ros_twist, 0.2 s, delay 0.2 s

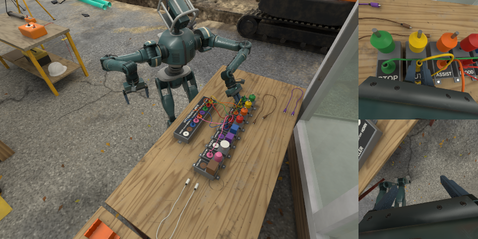R 398 -442 235, 0 0 -100, 0 -100 0, 110. L 587 187 76, 61 20 -77, 29 -96 -1, 13. Base. Camera 1296 -569 988, -62 27 -74, 44 90 -4

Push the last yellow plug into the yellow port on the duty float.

right_twist: {linear: {x: 0.000, y: 0.000, z: 0.000}, angular: {x: 0.00, y: 0.00, z: 0.00}}
right_gripper: {position: 0.110}
left_twist: {linear: {x: 0.000, y: -0.001, z: -0.033}, angular: {x: 0.00, y: 0.00, z: 0.00}}
left_gripper: {position: 0.000}
cmd_vel: {linear: {x: 0.000, y: 0.000}, angular: {z: 0.00}}
